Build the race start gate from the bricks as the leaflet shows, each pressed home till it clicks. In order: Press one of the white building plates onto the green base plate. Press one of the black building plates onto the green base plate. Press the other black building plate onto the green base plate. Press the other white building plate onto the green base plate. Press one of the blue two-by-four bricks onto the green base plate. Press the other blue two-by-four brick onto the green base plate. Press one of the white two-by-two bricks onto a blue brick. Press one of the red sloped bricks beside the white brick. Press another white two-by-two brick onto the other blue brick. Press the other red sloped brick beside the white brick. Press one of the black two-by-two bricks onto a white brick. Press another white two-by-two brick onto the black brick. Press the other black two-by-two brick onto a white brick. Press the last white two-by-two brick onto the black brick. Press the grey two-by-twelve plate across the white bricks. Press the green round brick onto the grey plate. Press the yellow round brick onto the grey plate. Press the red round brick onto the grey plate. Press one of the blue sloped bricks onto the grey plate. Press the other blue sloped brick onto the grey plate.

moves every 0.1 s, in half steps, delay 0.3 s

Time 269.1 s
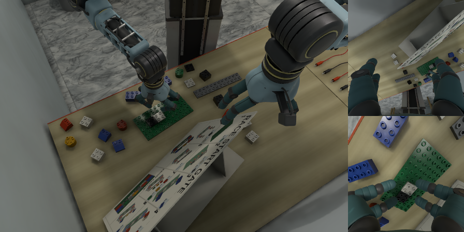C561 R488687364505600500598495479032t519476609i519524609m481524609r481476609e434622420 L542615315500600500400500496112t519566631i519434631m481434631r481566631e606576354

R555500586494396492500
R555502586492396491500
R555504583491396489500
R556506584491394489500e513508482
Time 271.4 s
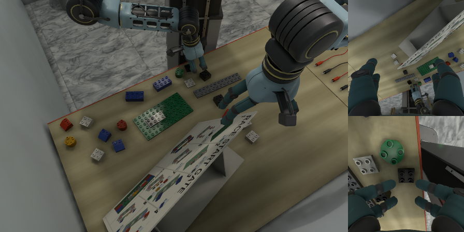C561 R520694411516599506469500595032t519475609i519524609m481524609r481476609e437624409 L542615315500600500400500496112t519566631i519434631m481434631r481566631e606576354

hold
hold
hold
hold
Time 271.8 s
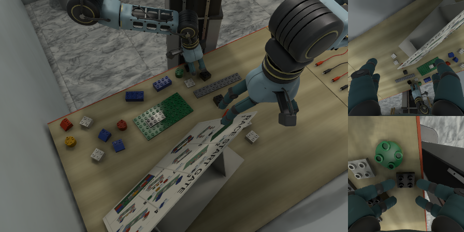C561 R520698412516599506469500595035t519474610i519525610m481525610r481475610e437624409 L542615315500600500400500496112t519566631i519434631m481434631r481566631e606576354

R500502500
hold
hold
R500500503
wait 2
Rt500504499i500496499m500496499r500504499
hold
Rt500504499i500496499m500496499r500504499
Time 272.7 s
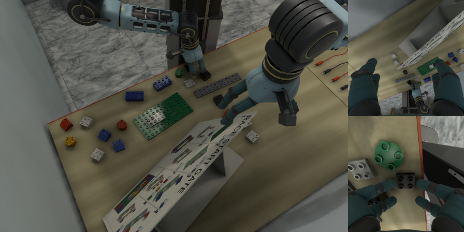C561 R520698412516599506469500595035t519474610i519525610m481525610r481475610e437624409 L542615315500600500400500496112t519566631i519434631m481434631r481566631e606576354

Rt500505500i500495500m500495500r500505500
Rt500505500i500495500m500495500r500505500
Rt500505500i500495500m500495500r500505500
Rt500499500i500501500m500495500r500505500
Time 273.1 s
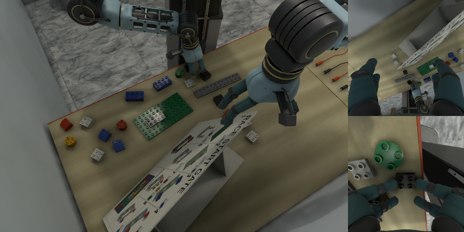C561 R520698412516599506469500595027t519479609i519522609m481522609r481478609e437624409 L542615315500600500400500496112t519566631i519434631m481434631r481566631e606576354

Rt500499500i500501500m500495500r500505500
Rm500495500r500505500
Rm500495500r500505500
Rm500495500r500505500
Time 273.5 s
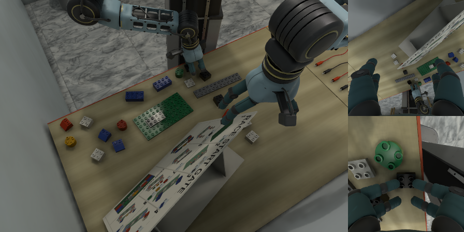C561 R520698412516599506469500595021t519482609i519519609m481516609r481484609e437624409 L542615315500600500400500496112t519566631i519434631m481434631r481566631e606576354

Rm500495500r500505500
Rm500495500r500505500
Rm500495500r500505500
Rt500502499i500497499m500499499r500502499
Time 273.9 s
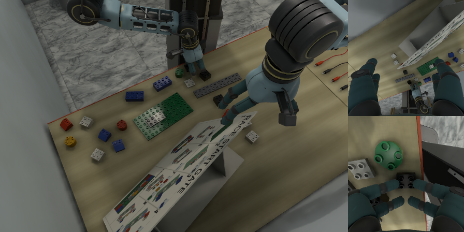C561 R520698412516599506469500595022t519481609i519519609m481510609r481490609e437624409 L542615315500600500400500496112t519566631i519434631m481434631r481566631e606576354

Rt500504498i500493497m500496496r500504496
Rt500504498
Rm500496497
Rr500503498
hold
R500488500
R499468501
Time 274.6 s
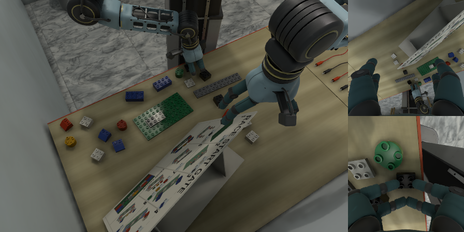C561 R520698412516599506469500595020t519482609i519518609m481506608r481494608e437624409 L542615315500600500400500496112t519566631i519434631m481434631r481566631e606576354

R494444492499514499500
R486426477500538500500
R478426459500566500500t500505498i500493496m500496497r500504497
R468438445500586500500t500505497i500492495m500495496r500505496e468482539
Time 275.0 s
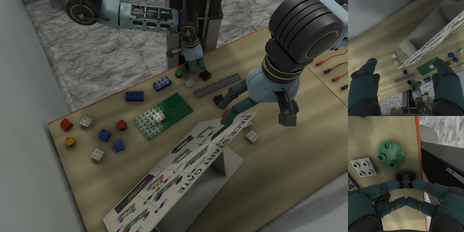C561 R519694411516598506470500595020t519482609i519518609m481506608r481494608e436624409 L542615315500600500400500496112t519566631i519434631m481434631r481566631e606576354

R464456438500598500500t500506497i500491495m500494496r500506496
R462468434499602501500t500507496i500490494m500493495r500507495
R463478433499604501500i500489492m500492494r500508494
R463484433499604501500t500508495i500488492
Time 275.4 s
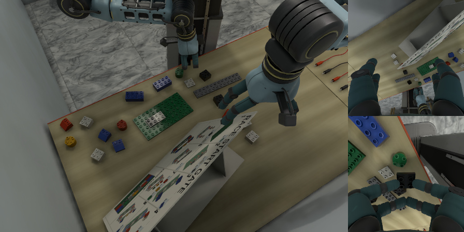C561 R515682403518598499510499600020t519482609i519518609m481506607r481494607e431621413 L542615315500600500400500496112t519566631i519434631m481434631r481566631e606576354

R463488433497604500500m500492494
R463492433497604500500
R463496433497606500500
R463500433500606500500e542510537
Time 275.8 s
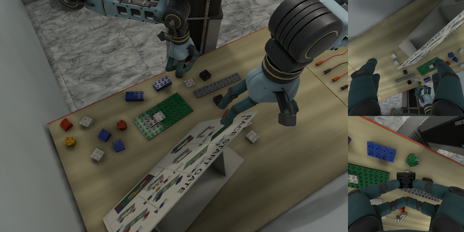C561 R508678391513599489567499574020t519482609i519518609m481506607r481495607e429619420 L542615315500600500400500496112t519566631i519434631m481434631r481566631e606576354

R465502434500604500500
R465506434499604501500
R463512433499604501500
R463518433499604501500
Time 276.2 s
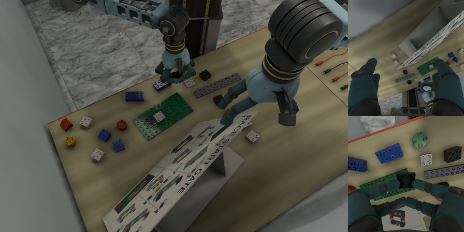C561 R502678378504598483598499518020t519482609i519518609m481506607r481495607e433620426 L542615315500600500400500496112t519566631i519434631m481434631r481566631e606576354

R466524435500598500500
R468532440500592500500
R473544452499576501500
R481556467499552501500
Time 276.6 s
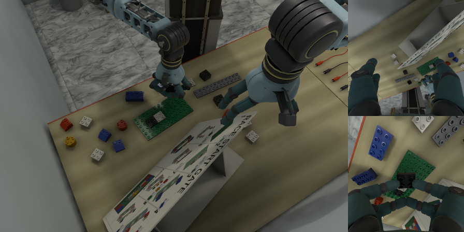C561 R495680366493598484590500455020t519482609i519518609m481506607r481495607e444623429 L542615315500600500400500496112t519566631i519434631m481434631r481566631e606576354

R492558482497530500500
R497550495
R499532499
R499516501
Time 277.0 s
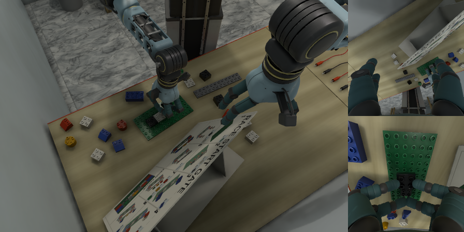C561 R491688358486598489562500422020t519482609i519518609m481506607r481495607e455626427 L542615315500600500400500496112t519566631i519434631m481434631r481566631e606576354

Rt500506496i500489493m500493495r500506495
Rt500504498i500493496m500496498r500503498
Ri500494496m500497498r500502498
hold
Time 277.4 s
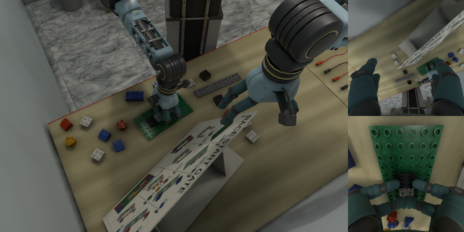C561 R490694357486598489560499420020t519482609i519518609m481506607r481495607e456626426 L542615315500600500400500496112t519566631i519434631m481434631r481566631e606576354

Rt500503498m500497498r500503498
hold
hold
R501500501501500499500
R501500501501500496500
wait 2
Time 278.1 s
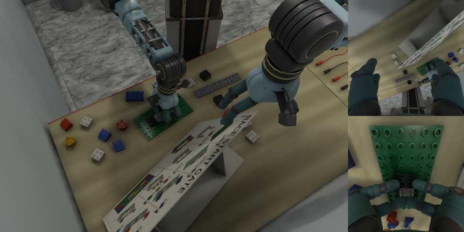C561 R490694357486598489560499420020t519482609i519518609m481506608r481494608e456626426 L542615315500600500400500496112t519566631i519434631m481434631r481566631e606576354

hold
hold
hold
hold
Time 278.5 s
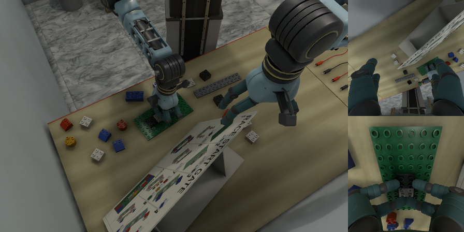C561 R490694357488599489560498420020t519482609i519518609m481506608r481494608e456626427 L542615315500600500400500496112t519566631i519434631m481434631r481566631e606576354

hold
R500506500
R499514499501500501500
R500518500
R500520500
R500524503t500505498i500494497m500496497r500504497
R499522501t500506498i500492496m500495496r500505496
R500522503500500500500m500494495r500507495
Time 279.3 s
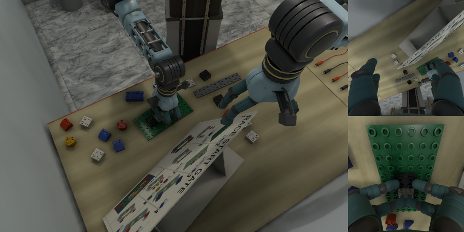C561 R490696357488599490560499420020t519482608i519518608m481506608r481494608e456626426 L542615315500600500400500496112t519566631i519434631m481434631r481566631e606576354

Rt500507498i500490496m500493495
Rt500508497i500489495m500492494r500508494
Rr500508494
hold
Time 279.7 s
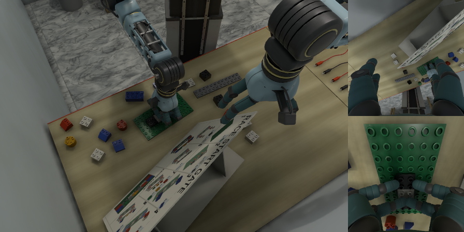C561 R490697357489599490560499420020t519482607i519518607m481506607r481494607e456627425 L542615316500600500400500496112t519566631i519434631m481434631r481566631e606576354

hold
R500512503t500504498i500494497m500496497r500504497
R500506503t500500499i500501500m500499500r500499500
R500500503t500498500i500502500m500502500r500498500
R500496503t500496500i500504500m500504500r500496500
Rt500494503i500506502m500514501r500487501
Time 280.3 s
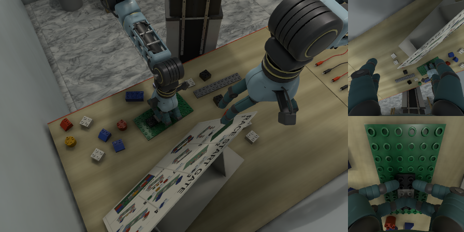C561 R490697357489599491560499420020t519482607i519518607m481505607r481494607e456627425 L542615316500600500400500496112t519566631i519434631m481434631r481566631e606576354

R500492503t500495502i500504501m500516501r500485501
R500478506t500498501i500502501m500513501r500487501
R507466514500502500500i500501501
R522464541500506500500
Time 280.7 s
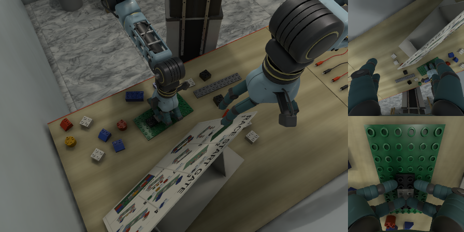C561 R490696357488599491560499420028t519478608i519521607m481510608r481489608e456627425 L542615315500600500400500496112t519566631i519434631m481434631r481566631e606576354

R543472570499512501500m500502500
R557482596500516503500
R566492606500518503500
R563500604500516503500
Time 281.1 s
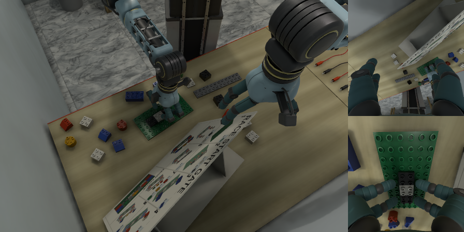C561 R492692359488599490559499419032t519476609i519524609m481523609r481477609e456626428 L542615315500600500400500496112t519566631i519434631m481434631r481566631e606576354

R557508593499514501500
R546512575500512500500
R535518560500510500500
R522520538
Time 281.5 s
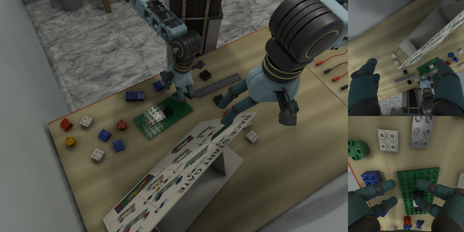C561 R503689377486599491550500414032t519476609i519524609m481524609r481476609e461622439 L542615315500600500400500496112t519566631i519434631m481434631r481566631e606576354

R511522521
R503516508
hold
hold
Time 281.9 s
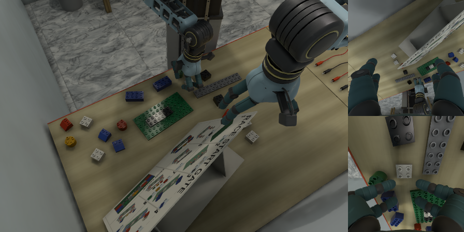C561 R510692388484598492545500411032t519476609i519524609m481524609r481476609e464619444 L542615315500600500400500496112t519566631i519434631m481434631r481566631e606576354

hold
hold
hold
hold
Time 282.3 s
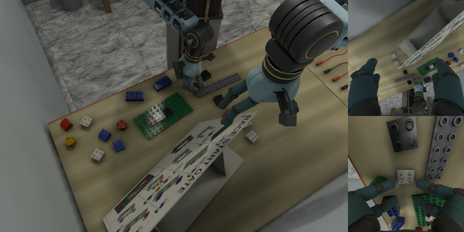C561 R510694389485598492545500411032t519476609i519524609m481524609r481476609e465619444 L542615315500600500400500496112t519566631i519434631m481434631r481566631e606576354

R500506503500502500500t500499501i500502501m500502501r500498501
R501514501
R501518501t500499501
R501518501500500500500m500501501r500499501
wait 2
R499500501
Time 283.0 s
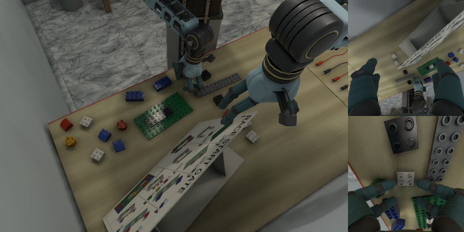C561 R510696389484598492544500410035t519475610i519525610m481525610r481475610e465620443 L542615315500600500400500496112t519566631i519434631m481434631r481566631e606576354

R499500501
hold
Rt500504499i500496499m500496499r500504499
hold
Ri500496499
Rt500505500i500495500m500494500r500506500
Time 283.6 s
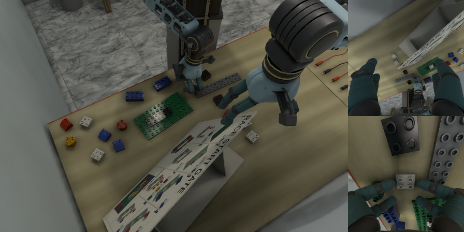C561 R511698389484598492544500410035t519475610i519525610m481526610r481474610e465620443 L542615315500600500400500496112t519566631i519434631m481434631r481566631e606576354

Rt500505500i500495500m500495500r500505500
Rt500505500i500495500m500495500r500505500
Rt500500499i500499500m500495500r500505500
Rt500499500i500501500m500495500r500505500
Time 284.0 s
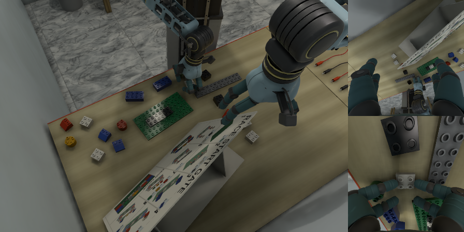C561 R511698389484598492544500410024t519480609i519520609m481520609r481480609e465620443 L542615315500600500400500496112t519566631i519434631m481434631r481566631e606576354

Rm500495500r500505500
Rm500495499r500505499
Rm500495499r500505499
Rm500495500r500505500
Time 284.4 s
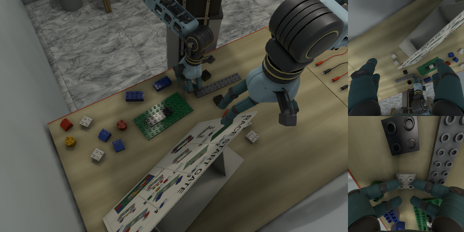C561 R511698389485599492544500410021t519482609i519519609m481515609r481485609e465620443 L542615315500600500400500496112t519566631i519434631m481434631r481566631e606576354

Rm500495500r500505500
Rm500495500r500505500
Rt500501499i500498499m500499499r500501499
Rt500504498i500494497m500496497r500504497
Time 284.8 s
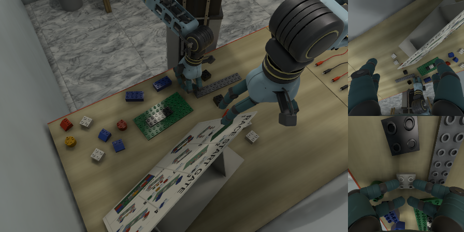C561 R511698389484598492544500410022t519481609i519519609m481509609r481491609e465620443 L542615315500600500400500496112t519566631i519434631m481434631r481566631e606576354

hold
Rm500496497r500504497
R499498501
R496484496500498500500t500504498i500494497
R490468484500496500500
R476462452500490500500m500496497r500504497
R458468420499484499500i500493497
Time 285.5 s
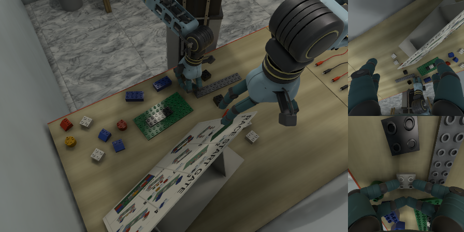C561 R511698389484598492544500410020t519482609i519518609m481506608r481494608e465620443 L542615315500600500400500496112t519566631i519434631m481434631r481566631e606576354

R449478401499480499500t500505498i500492496m500495497r500505497
R447488400499480499500
R452498412500482500500t500505497m500495496r500505496
R463506430499486499500
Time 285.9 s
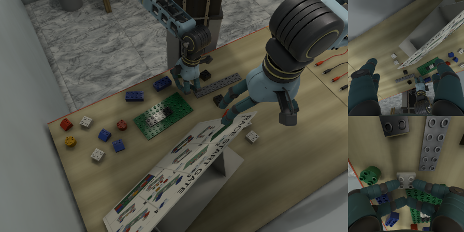C561 R507692382485599492549500413020t519482609i519518609m481506608r481494608e463621440 L542615315500600500400500496112t519566631i519434631m481434631r481566631e606576354

R476514455t500506497i500491495
R487520478497496500500
R494516495m500494496r500506496
Ri500490494
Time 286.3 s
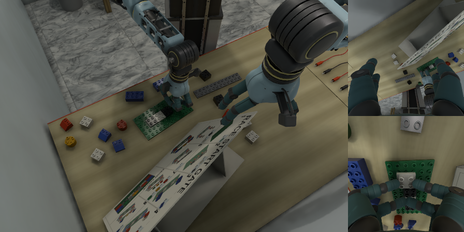C561 R498691365487599490559499419020t519482609i519518609m481506608r481494608e460625431 L542615315500600500400500496112t519566631i519434631m481434631r481566631e606576354

R500502500500500500500
Rt500506496
R501498501m500494495r500506495
R500498503i500489493
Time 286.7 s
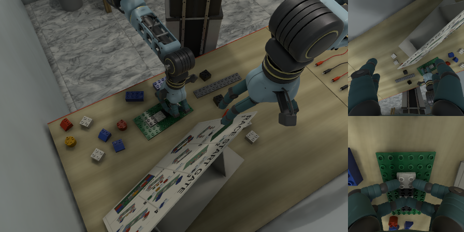C561 R497694362487599489560499420020t519483609i519519609m481506608r481494608e459626429 L542615315500600500400500496112t519566631i519434631m481434631r481566631e606576354

Rm500493495r500507495
Rt500507496
hold
hold
R499508501500498500500i500488492m500493494r500507494
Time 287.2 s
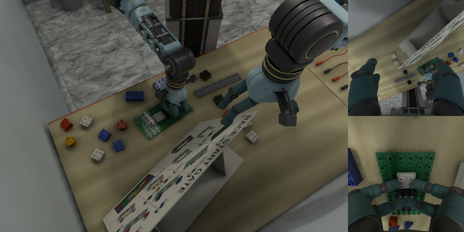C561 R497694362487599489560499420020t519483609i519519609m481506607r481495607e459626429 L542615315500600500400500496112t519566631i519434631m481434631r481566631e606576354

R497516503t500507495m500492494r500508494
R497520503
R500520503
R500522503i500487492
R500522503
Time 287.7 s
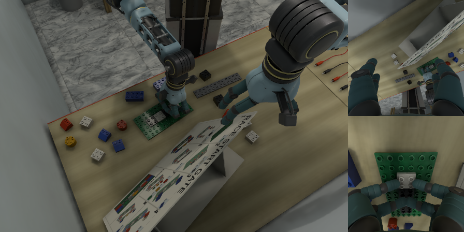C561 R497695362487599489561499420020t519483608i519519609m481505607r481495607e459626429 L542615315500600500400500496112t519566631i519434631m481434631r481566631e606576354

R500520503499500501500
hold
hold
hold
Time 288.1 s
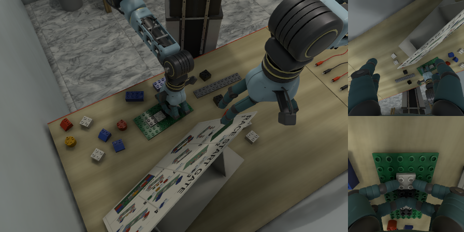C561 R497697362488599489561498420020t519482607i519518607m481505607r481495607e459626428 L542615316500600500400500496112t519566631i519434631m481434631r481566631e606576354

hold
R499512504t500504498i500494497m500496497r500504497
R499504504t500501500i500500501m500500499r500500499
R500500503t500498500i500502500m500502500r500498500
R500496503t500496500i500504500m500504500r500496500
R500494503t500493502i500507502m500512500r500488500
Ri500505501m500514501r500485501
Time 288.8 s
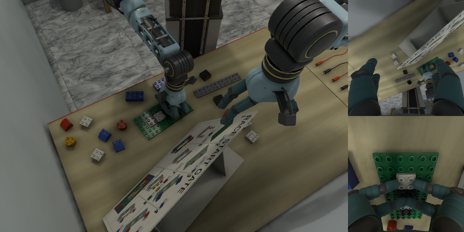C561 R497697362488599489561498420020t519482607i519518607m481506607r481494607e459626428 L542615315500600500400500496112t519566631i519434631m481434631r481566631e606576354

R499494501t500499501i500501501m500512501
R499494501r500493501
R499490501
R500484503
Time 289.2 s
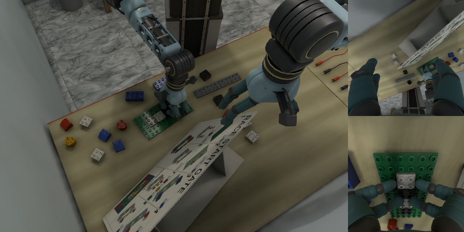C561 R497696362487599489561499420032t519476609i519524608m481516608r481484608e459626429 L542615315500600500400500496112t519566631i519434631m481434631r481566631e606576354

R500468503m500501500
R499452501
R499442501
R499442501
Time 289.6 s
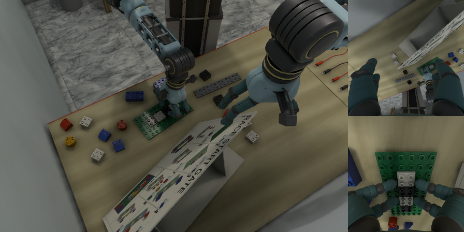C561 R497694362487599488561498420030t519477609i519523609m481522609r481478609e459626429 L542615315500600500400500496112t519566631i519434631m481434631r481566631e606576354

R500458503
R501474501
hold
R500496500
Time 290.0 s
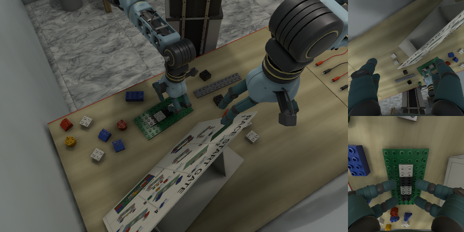C561 R497685362487599488561498420030t519477609i519523609m481523609r481478609e458625430 L542615315500600500400500496112t519566631i519434631m481434631r481566631e606576354

hold
hold
Rt500498503i500502503m500502503r500498503
Rt500489513i500511513m500511513r500489513
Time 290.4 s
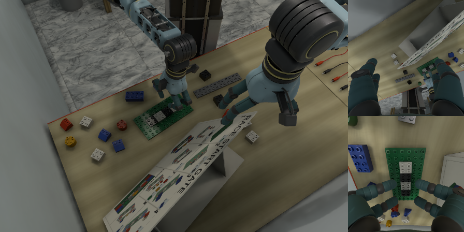C561 R497682362487599488561498420030t519477609i519523609m481523609r481478609e459625430 L542615315500600500400500496112t519566631i519434631m481434631r481566631e606576354

Rt500476520i500527521m500526521r500473521
Rt500464518i500535519m500534519r500465519
Rt500470509i500531510m500531510r500469510
Ri500517503m500518503r500482503
Rt500493500i500510500m500511500r500490500
